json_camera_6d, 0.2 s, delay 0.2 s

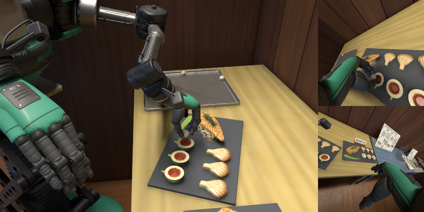R -158 84 413, 4 86 51, 85 24 -47, 96, tips 15 -12 123, 21 106 124, 4 106 125, -13 107 122, -28 104 102. L 74 69 728, 5 85 52, -85 31 -43, 13, tips 15 -32 124, 23 -60 125, 6 -60 125, -10 -43 56, -22 -42 51. Base. Camera 504, -4 -86 -51
{"right": {"position": [-0.158, 0.084, 0.413], "rotation": [0.523, -0.457, 0.719, 0.851, 0.239, -0.467], "gripper": 0.096, "thumb": [0.015, -0.012, 0.123], "index": [0.021, 0.106, 0.124], "middle": [0.004, 0.106, 0.125], "ring": [-0.013, 0.107, 0.122], "little": [-0.028, 0.104, 0.102]}, "left": {"position": [0.074, 0.069, 0.728], "rotation": [0.530, 0.420, -0.737, -0.847, 0.309, -0.433], "gripper": 0.013, "thumb": [0.015, -0.032, 0.124], "index": [0.023, -0.060, 0.125], "middle": [0.006, -0.060, 0.125], "ring": [-0.010, -0.043, 0.056], "little": [-0.022, -0.042, 0.051]}, "base": [0.000, 0.000, 0.000]}

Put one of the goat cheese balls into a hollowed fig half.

{"right": {"position": [-0.159, 0.084, 0.413], "rotation": [0.524, -0.457, 0.719, 0.851, 0.239, -0.467], "gripper": 0.096, "thumb": [0.015, -0.012, 0.123], "index": [0.021, 0.106, 0.124], "middle": [0.004, 0.106, 0.125], "ring": [-0.013, 0.107, 0.122], "little": [-0.028, 0.104, 0.102]}, "left": {"position": [0.075, 0.080, 0.734], "rotation": [0.530, 0.420, -0.737, -0.847, 0.308, -0.433], "gripper": 0.000, "thumb": [0.016, -0.041, 0.122], "index": [0.023, -0.055, 0.124], "middle": [0.006, -0.056, 0.124], "ring": [-0.010, -0.043, 0.056], "little": [-0.021, -0.042, 0.051]}, "base": [0.000, 0.000, 0.000]}
